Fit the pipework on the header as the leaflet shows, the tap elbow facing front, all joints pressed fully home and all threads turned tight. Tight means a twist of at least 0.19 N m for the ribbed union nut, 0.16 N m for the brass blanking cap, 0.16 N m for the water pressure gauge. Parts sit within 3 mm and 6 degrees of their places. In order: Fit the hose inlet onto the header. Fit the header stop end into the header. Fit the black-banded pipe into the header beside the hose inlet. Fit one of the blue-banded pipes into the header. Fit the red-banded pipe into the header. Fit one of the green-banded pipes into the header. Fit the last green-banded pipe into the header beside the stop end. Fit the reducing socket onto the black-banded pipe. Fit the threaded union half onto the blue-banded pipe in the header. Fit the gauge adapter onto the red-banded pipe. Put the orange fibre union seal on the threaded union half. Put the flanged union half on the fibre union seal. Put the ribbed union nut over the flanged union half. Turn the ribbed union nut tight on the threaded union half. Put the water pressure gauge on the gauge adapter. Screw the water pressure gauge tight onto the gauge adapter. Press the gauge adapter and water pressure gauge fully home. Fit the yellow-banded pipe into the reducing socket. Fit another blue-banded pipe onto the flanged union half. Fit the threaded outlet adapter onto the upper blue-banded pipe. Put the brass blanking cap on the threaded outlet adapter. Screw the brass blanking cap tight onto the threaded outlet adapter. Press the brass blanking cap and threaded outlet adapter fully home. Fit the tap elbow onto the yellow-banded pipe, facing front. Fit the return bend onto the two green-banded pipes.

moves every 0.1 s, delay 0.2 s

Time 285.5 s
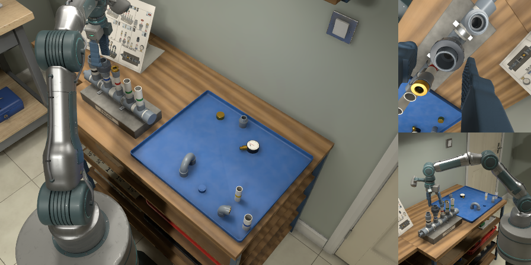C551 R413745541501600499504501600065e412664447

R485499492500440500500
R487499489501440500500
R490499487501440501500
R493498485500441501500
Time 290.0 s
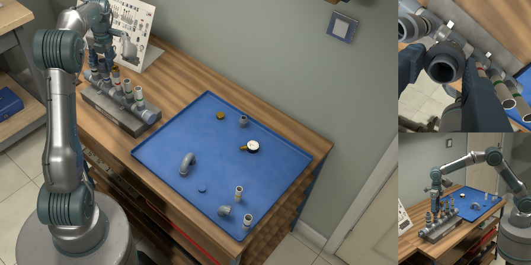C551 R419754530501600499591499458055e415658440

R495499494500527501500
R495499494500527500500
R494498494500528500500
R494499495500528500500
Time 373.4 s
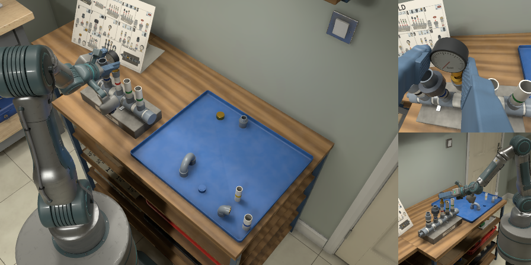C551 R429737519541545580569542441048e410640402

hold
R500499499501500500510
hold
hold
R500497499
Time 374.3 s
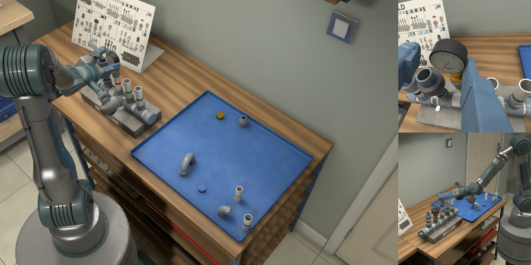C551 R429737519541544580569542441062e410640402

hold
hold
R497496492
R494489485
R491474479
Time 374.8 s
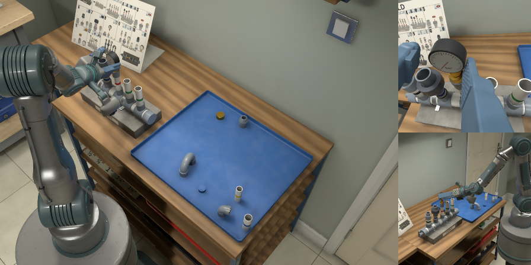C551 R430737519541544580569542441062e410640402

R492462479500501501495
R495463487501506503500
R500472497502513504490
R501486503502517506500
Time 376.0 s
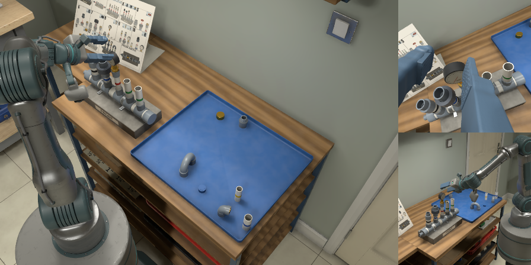C551 R428721513566553554523553419045e406640400

R500498501498516511500
R500498501498515512500
R499498501497515513500
R499498501497514514500
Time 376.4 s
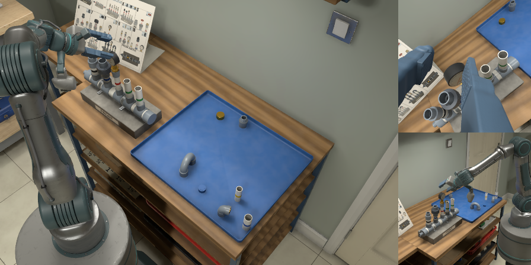C551 R428721514567564537496553415045e405641407

R498498501496513514500
R498498501496512515500
R498499501496511516500
R498498502497510517500
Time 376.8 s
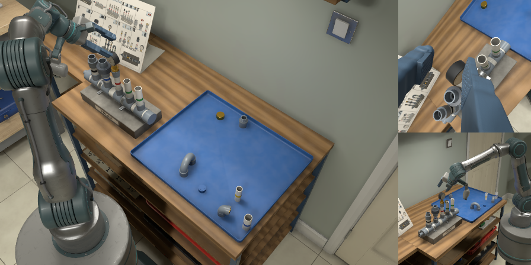C551 R427721515559578520470545416045e406643413

R497498502497508517500
R497498502497507517500
R497498502496507518500
R496498502497506519500
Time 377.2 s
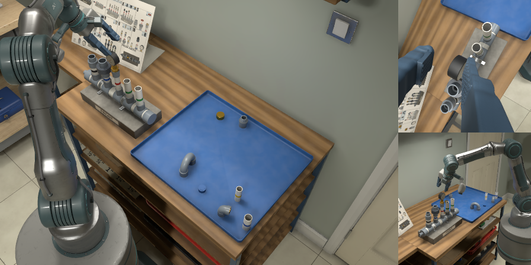C551 R426721516541591509450531419045e409645418

R496497503497505519500
R496497502498504519500
R497499502498503518500
R498505501499502513500
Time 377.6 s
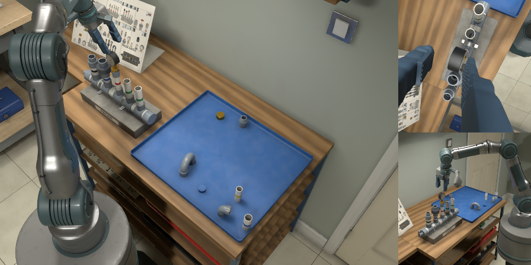C551 R424720517517599502438512423045e413647422

R499510500499501507500
R498509499500501503500
hold
hold
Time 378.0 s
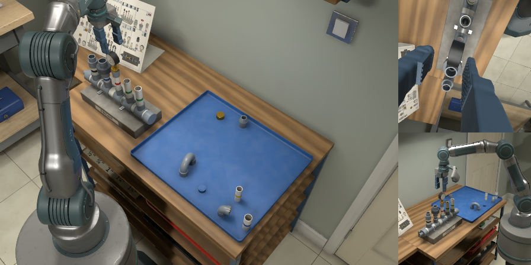C551 R423723518501600499435500424045e416648425

hold
hold
R501505499500500500494
R502512500500500500487
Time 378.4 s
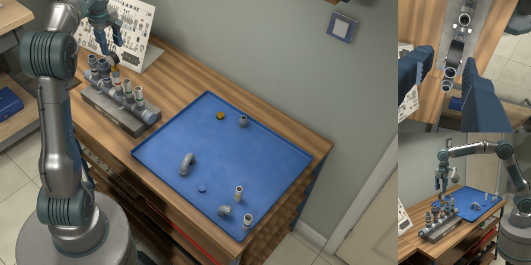C551 R423724518501600500435500424045e416648424

R502521500
R502525501500500500492
R502524500
R501518500
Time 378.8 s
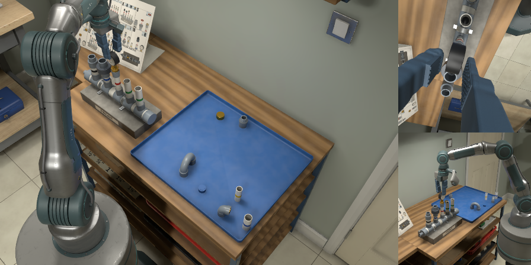C551 R424731519501600499435500424029e416649426

R501508499
R500501498
hold
hold
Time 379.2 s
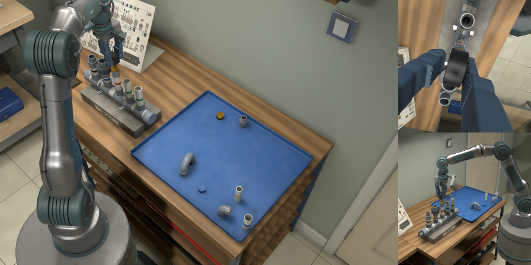C551 R424737519501600499435500424029e416650428

hold
R501498500500500500493
hold
R501499500
R500500499501500500497
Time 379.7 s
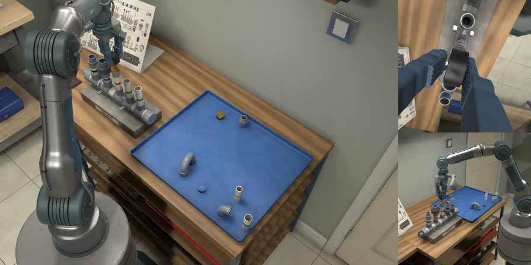C551 R424736520501600499435500424022e416650428

R500501499
R500502499500500500490
R500503498500500500490
R500504498500501500490
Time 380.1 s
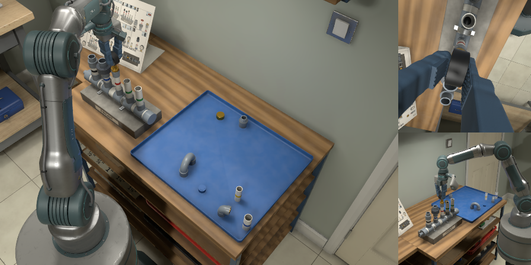C551 R424736520501600500435500424021e416650428

R500505499500505500500
R499505499500511500500
R499505500500519500500
R498505500500525500500
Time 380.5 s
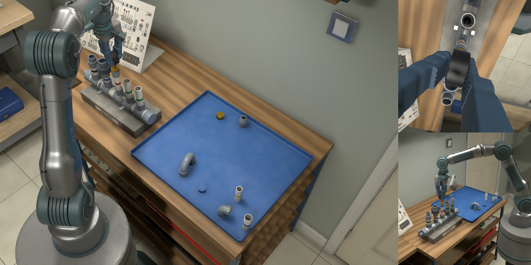C551 R424736520501600500429501429021e416650428

R498505501500532501500
R499505502500538501500
R499505502500544501500
R499505503500547501500
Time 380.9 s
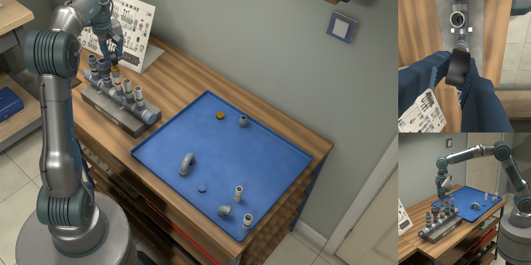C551 R424736521501600500407501464021e416650429

R500506503500549500500
R501506503500549501500
R502506502501549501500
R503506502501550501500
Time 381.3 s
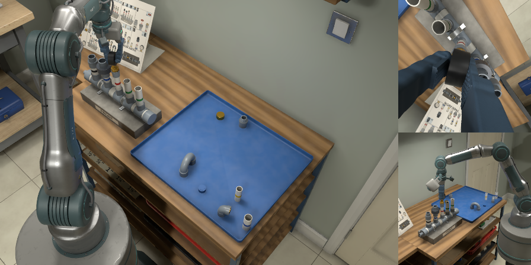C551 R424736523501600499404501529021e416652431

R503506502500550500500
R503506502500550500500
R504506501500549500500
R504506500501549500500
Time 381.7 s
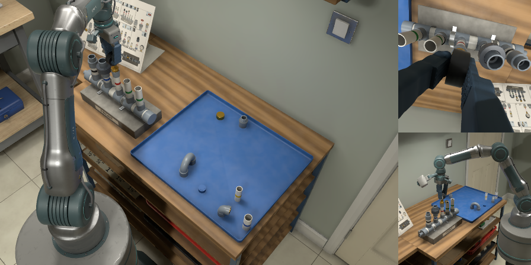C551 R425737524501600499444501583021e417653432

R505506499501549500500
R505506498501549500500
R505506498500550500500
R504506497500550500500
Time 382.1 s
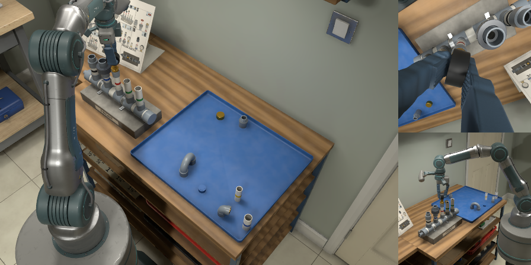C551 R427737524500600499508501600021e418653432

R504506496500550500500
R504506495501549500500
R503506495500546500500
R502506495500542500500
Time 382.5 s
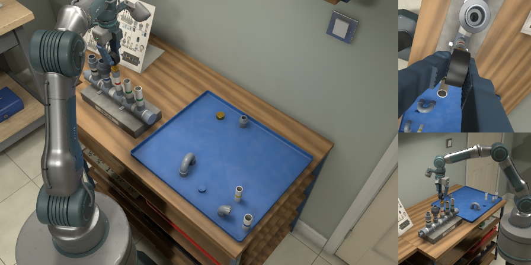C551 R428737524500600500569500572021e418652432

R501506495500536500500
R501506496500530500500
R500506496500523500500
R500506497500517499500
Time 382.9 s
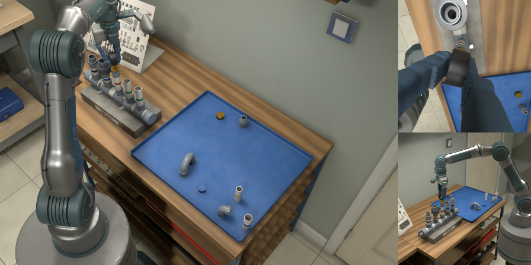C551 R429737522500600500594500533021e418652431

R500506497500510499500
hold
hold
R501504499500500500540
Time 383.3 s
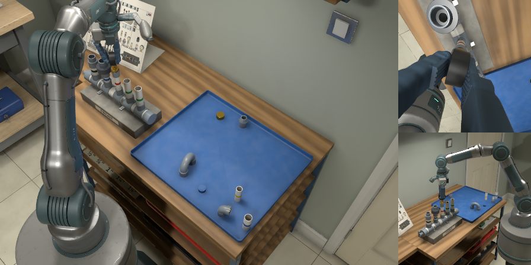C551 R429737522500600500599500513021e418651430

R502502500500500500540
R509499500500500500540
R515494500500499500520
R513495501500493500500
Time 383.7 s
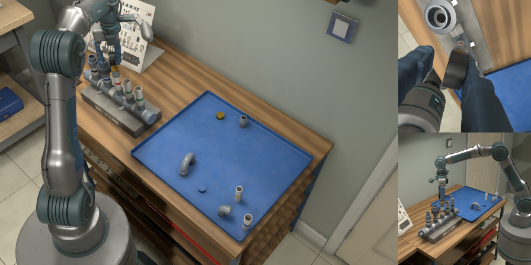C551 R430738523500600499599500513061e419652431

R505498503501484500500
R498499505501474499500
R496499506500465499500
R494499508500456499500
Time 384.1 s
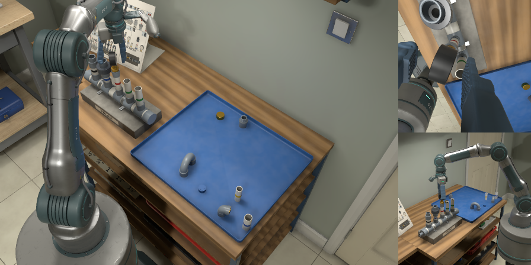C551 R433737524500600500594500533065e420652432

R492499509500449500500
R490498507501445500500
R488498506501444500500
R487498503501444500500
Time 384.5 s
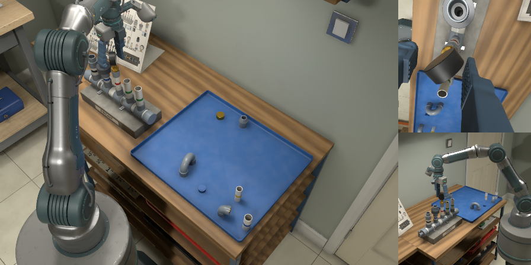C551 R430737528501600499553500585065e419655435

R486499500500444500500
R486499497500444500500
R487498495500445501500
R488498493500445501500
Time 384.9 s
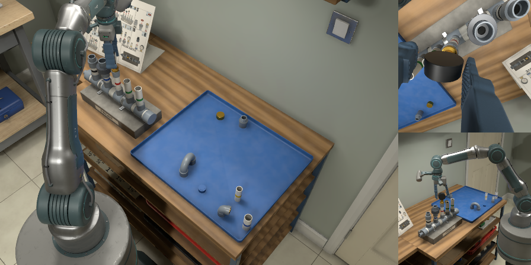C551 R425737529501600499478501597065e417655436

R490499490500444500500
R491499488500444500500
R493498487500446500500
R496498487500451501500
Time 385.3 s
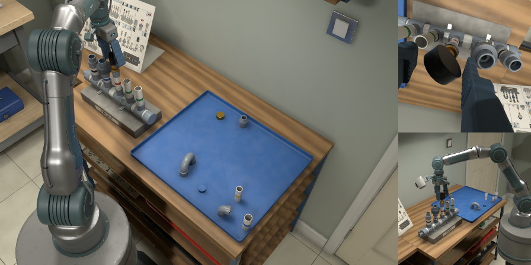C551 R420737526501600499416501554065e415653433

R498499488500459500500
R499499491500469500500
R501498493499478500465
R508499497499488500500
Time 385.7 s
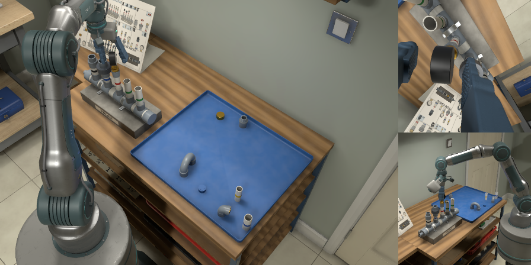C551 R419737522501600500400501497065e414650429

R514499499
R512499500
hold
hold
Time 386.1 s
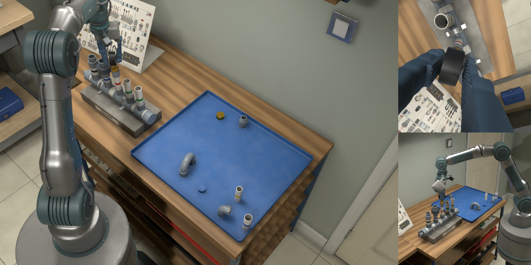C551 R423737521501600499401501487030e416651429

hold
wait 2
R501498498500500500493
R503498498
R503499499
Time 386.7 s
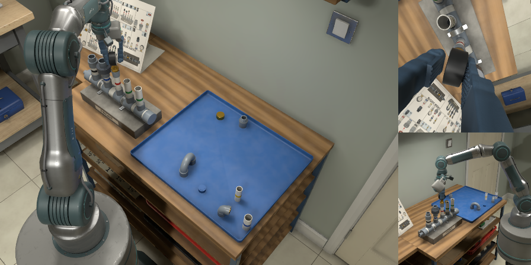C551 R423737521501600499401501487030e416651429

R501500499500500500496
R500501499
R500502499500500500490
R500503498500500500490
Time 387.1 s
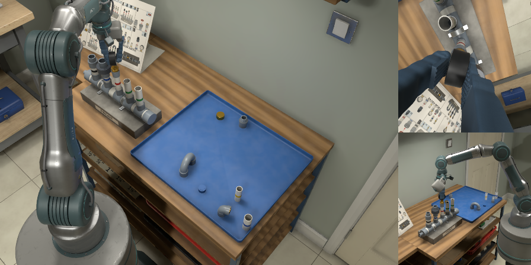C551 R424737521501600499401501487022e416651430

R500504499500501500490
R500505499500505500500
R500505500500510500500
R500505501500518500500
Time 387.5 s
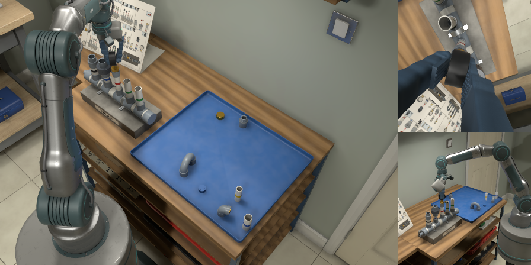C551 R424737521501600499401501489021e416651430

R500505501500524500500
R501505502501531500500
R501505502501537500500
R502505502501543500500
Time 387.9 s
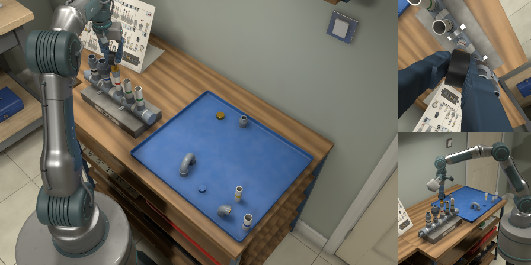C551 R424737522501600499402501520021e416652431

R503505502501547500500
R503505502501548500500
R504505502500548500500
R504505501500548500500
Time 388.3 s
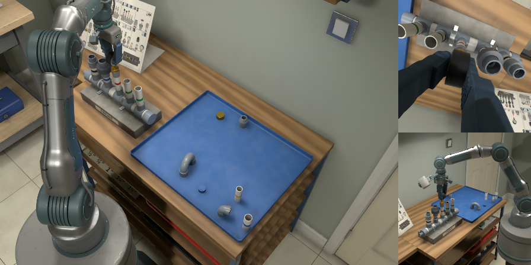C551 R424737524500600499432501574021e417652432

R505505500501549500500
R505505499501549499500
R505506498500549499500
R505506498500548499500
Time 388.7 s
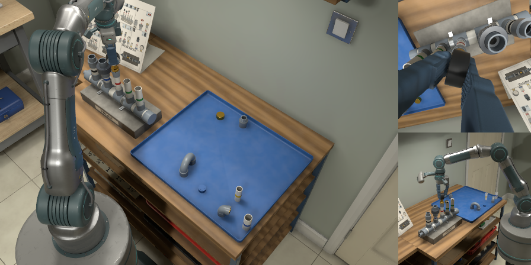C551 R426737524500600499493501600021e417653432

R505506497500548499500
R504506496500548499500
R504506495500548499500
R504506495500546499500
